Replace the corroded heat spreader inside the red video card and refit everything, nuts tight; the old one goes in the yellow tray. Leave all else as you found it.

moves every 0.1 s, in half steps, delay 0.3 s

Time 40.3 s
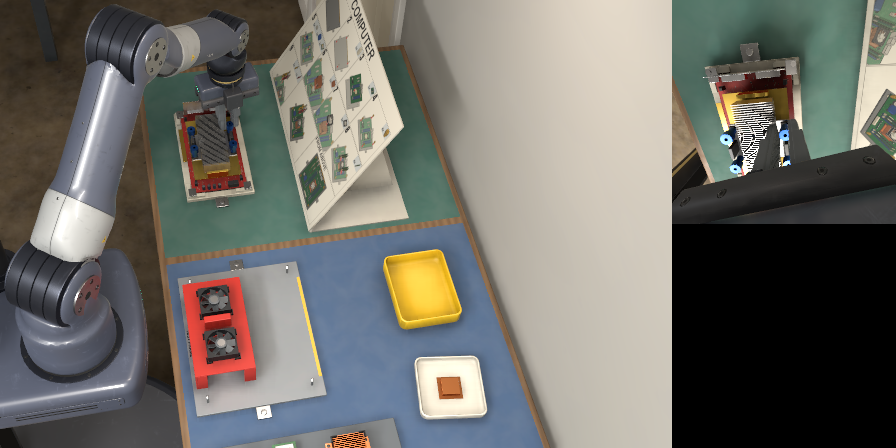C553 R469848571500600500587500549014e440740508

R499498498500484500506
R502498501500572500500
R504498501500612500500
R504500501500616500500
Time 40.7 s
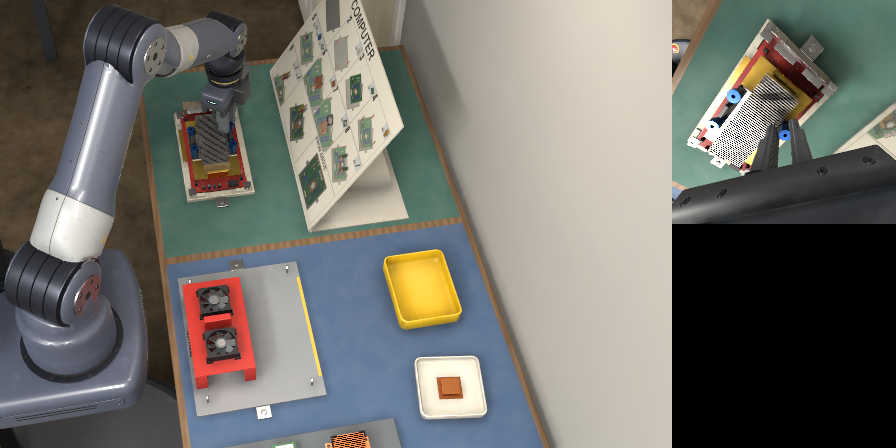C553 R468848570500600500535500594021e440740508

R504500501500618500500
R504498499500620500500
R504498499500618500500
R505498497500618500500
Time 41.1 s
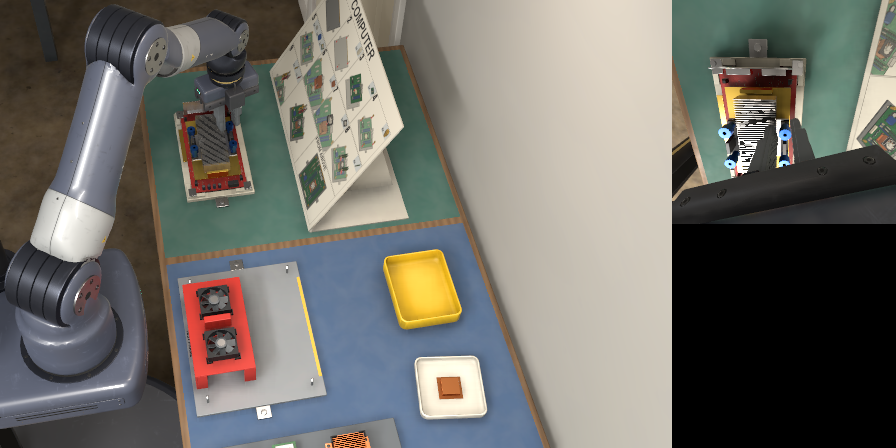C553 R469848571500600500592500540020e440740508

R504498495500618500500
R502498494500600500491
R501500498500518500500
R498500501500430500500
